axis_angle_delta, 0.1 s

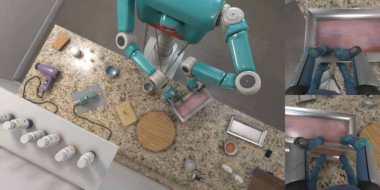R 470 246 114, 27 80 -54, 55 -59 -60, 46, tips 0 -30 123, 29 0 123, 0 30 123, -29 0 123. L 352 324 106, 31 59 -75, 88 13 47, 15, tips 0 13 121, 12 0 122, 0 -16 121, -15 0 122. Camera 624 88 1173, -10 -5 -99, -44 90 0

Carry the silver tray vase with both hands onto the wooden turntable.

right position: 0.3 1.1 -0.8; rotation: 0.02 -0.93 0.37 0.1; thumb: 0.0 0.0 0.0; index: 0.1 0.0 0.0; middle: 0.0 0.0 0.0; ring: -0.1 0.0 0.0
left position: 0.0 0.0 0.0; rotation: 0.13 -0.96 0.25 0.1; gripper: 0.0; thumb: 0.0 -2.1 -1.5; index: -3.2 -0.2 -2.5; middle: -0.1 3.3 -2.6; ring: 3.4 -0.2 -2.7
